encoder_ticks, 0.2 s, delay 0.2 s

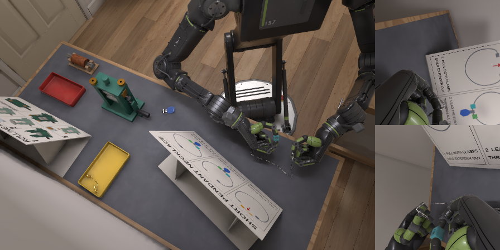R joints 8 41 -25 120 60 -36 100, 447 -74 972, 14 99 -1, 81 -12 -57, 6, tips 18 32 106, 18 61 108, 7 45 63, -10 43 56, -22 41 51. L joints 29 22 -39 99 64 -43 93, 503 -54 972, -5 -100 0, -80 4 60, 0, tips 17 -39 106, 19 -51 108, 7 -45 63, -10 -42 56, -22 -42 51. Torso joints 447. Base. Camera 778 -302 1871, -43 -7 -90, 10 99 -12
2138,2516,1762,3413,2735,1636,3182,6,18,32,106,18,61,108,7,45,63,-10,43,56,-22,41,51,2383,2300,1599,3176,2773,1557,3103,0,17,-39,106,19,-51,108,7,-45,63,-10,-42,56,-22,-42,51,447,0,0,2048

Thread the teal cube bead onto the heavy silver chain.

2167,2475,1737,3373,2712,1627,3177,0,18,36,104,19,53,105,7,45,63,-10,44,56,-21,41,51,2385,2296,1602,3171,2783,1557,3104,0,21,-58,93,24,-32,93,7,-45,63,-11,-42,56,-21,-41,51,447,0,0,2048
